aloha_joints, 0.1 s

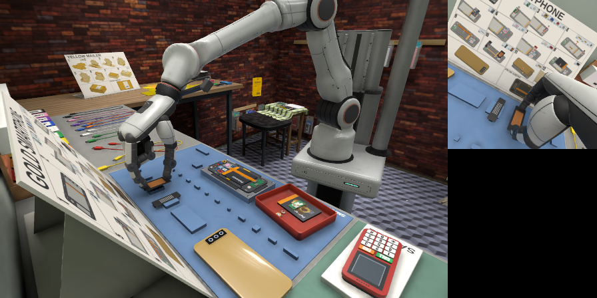R joints 31 22 91 16 40 -41, 688 -279 41, 4 12 -99, 96 -28 1, 23, tips 21 35 177, 21 97 178, 9 62 93, -14 58 83, -30 58 75. Torso joints 369. Base. Camera 1014 154 344, -75 -52 -41, -57 82 -1
[0.545, 0.385, 1.582, 0.284, 0.703, -0.713, 0.17, 0.021, 0.035, 0.177, 0.021, 0.097, 0.178, 0.009, 0.062, 0.093, -0.014, 0.058, 0.083, -0.030, 0.058, 0.075, 0.369, 0.000, 0.000, 0.000]

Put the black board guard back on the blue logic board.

[0.548, 0.292, 1.679, 0.293, 0.708, -0.732, 0.06, 0.022, 0.042, 0.175, 0.023, 0.089, 0.176, 0.009, 0.063, 0.090, -0.015, 0.059, 0.080, -0.030, 0.058, 0.073, 0.369, 0.000, 0.000, 0.000]
